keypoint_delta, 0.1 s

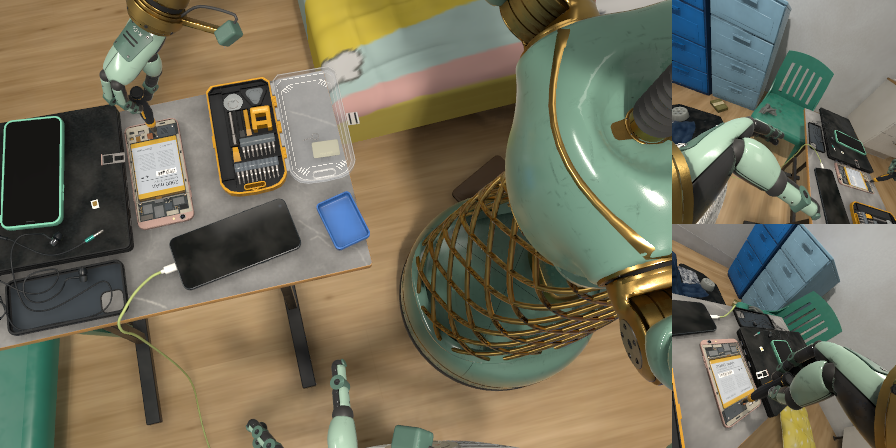R -242 740 396, -10 99 -5, -77 -11 -63, 5, tips 13 31 104, 21 49 105, 6 48 105. L -35 641 28, -38 45 81, 78 -32 54, 81, tips 13 10 103, 18 -89 104, 3 -89 105. Camera 853, 0 95 30, 100 0 0

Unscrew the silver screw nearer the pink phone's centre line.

R498502503494500496510501495t501508498i499495498m500496498 L500500500499500500499500500
